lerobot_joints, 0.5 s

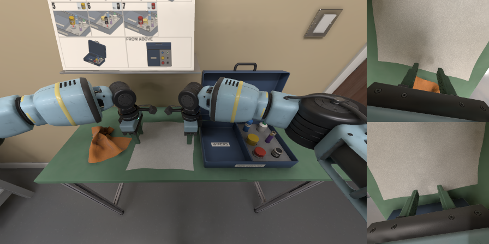R joints 121 12 -96 77 91 -84 -25, 559 -24 36, -1 1 -100, 100 1 -1, 44. L joints 123 37 -99 92 92 -82 -35, 558 195 40, -1 -1 -100, -100 -1 1, 44. Torso joints 344. Base. Head 0 44. Camera 217 0 459, 72 0 -69, 0 -100 0
{"right_j1.pos": 120.6, "right_j2.pos": 11.8, "right_j3.pos": -96.0, "right_j4.pos": 77.1, "right_j5.pos": 91.3, "right_j6.pos": -83.5, "right_j7.pos": -25.3, "right_grip.pos": 40, "left_j1.pos": 123.3, "left_j2.pos": 36.8, "left_j3.pos": -99.1, "left_j4.pos": 91.6, "left_j5.pos": 91.9, "left_j6.pos": -82.0, "left_j7.pos": -34.8, "left_grip.pos": 40, "t1.pos": 344.1, "forward.pos": 0.0, "left.pos": 0.0, "turn_left.pos": 0.0, "pan.pos": 0.1, "tilt.pos": 44.0}

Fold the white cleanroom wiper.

{"right_j1.pos": 118.5, "right_j2.pos": 12.9, "right_j3.pos": -96.9, "right_j4.pos": 78.4, "right_j5.pos": 89.4, "right_j6.pos": -81.8, "right_j7.pos": -24.9, "right_grip.pos": 40, "left_j1.pos": 120.8, "left_j2.pos": 37.2, "left_j3.pos": -99.6, "left_j4.pos": 91.0, "left_j5.pos": 90.2, "left_j6.pos": -80.2, "left_j7.pos": -36.0, "left_grip.pos": 40, "t1.pos": 344.1, "forward.pos": 0.2, "left.pos": -0.3, "turn_left.pos": 0.0, "pan.pos": 0.1, "tilt.pos": 44.0}
